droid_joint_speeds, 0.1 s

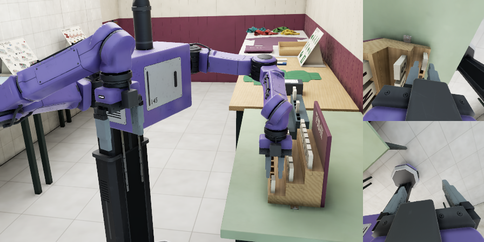R joints 79 99 131 124 -10 -149 91, 328 -408 330, 0 0 -100, 0 -100 0, 94. L joints 86 20 83 84 -64 -97 27, 523 33 88, 1 0 -100, -92 -40 -1, 26. Torso joints 741. Base. Camera 908 -958 648, -56 75 -34, 81 58 -4

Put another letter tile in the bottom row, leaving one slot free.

[0.00, -0.01, 0.00, -0.01, 0.00, 0.00, 0.00, 0.00, 0.14, 0.65, 0.12, 0.59, 0.18, -0.25, 0.04, 0.73, 0.000, 0.000, 0.000, 0.00]
